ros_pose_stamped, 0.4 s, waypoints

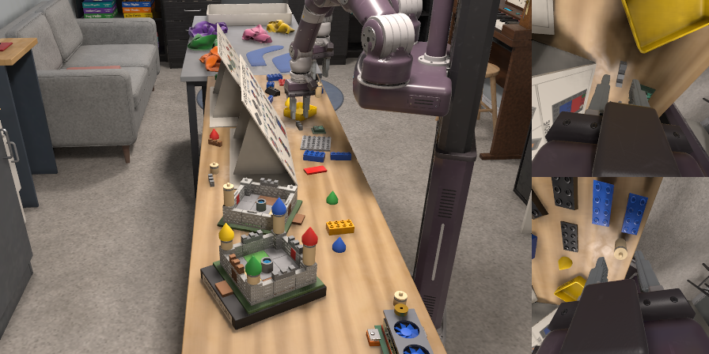R 359 -493 91, 0 0 -100, -70 -71 0, 48. L 358 -169 52, 0 0 -100, -86 -51 0, 34. Base. Camera -36 1538 770, 25 -84 -48, -96 -29 0
right_pose: {position: {x: 0.3591, y: -0.4932, z: 0.0910}, orientation: {x: 0.925, y: -0.381, z: 0.001, w: 0.001}}
right_gripper: {position: 0.0477}
left_pose: {position: {x: 0.3582, y: -0.1688, z: 0.0524}, orientation: {x: 0.868, y: -0.497, z: 0.000, w: 0.000}}
left_gripper: {position: 0.0345}
base: {forward: 0.0000, left: 0.0000, turn_left: 0.000}

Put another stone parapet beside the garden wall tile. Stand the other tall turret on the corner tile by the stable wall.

right_pose: {position: {x: 0.3593, y: -0.4931, z: 0.0870}, orientation: {x: 0.925, y: -0.381, z: 0.001, w: 0.001}}
right_gripper: {position: 0.0397}
left_pose: {position: {x: 0.3583, y: -0.1684, z: 0.0496}, orientation: {x: 0.866, y: -0.500, z: 0.001, w: -0.001}}
left_gripper: {position: 0.0265}
base: {forward: 0.0002, left: -0.0003, turn_left: 0.000}
